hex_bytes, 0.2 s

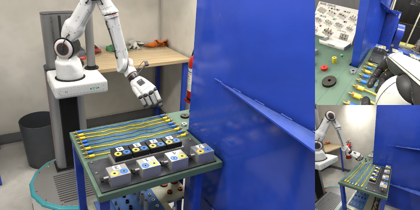R 16 715 1576, 44 90 4, 42 -17 -89, 11, tips 24 43 155, 24 90 157, 9 62 106, -14 57 94, -31 56 85. Base. Camera 787, 1 41 91, 100 -2 0

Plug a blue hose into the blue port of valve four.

80B8008697DF8057F7EA8800800800800800800800800800800800800800800800800800800
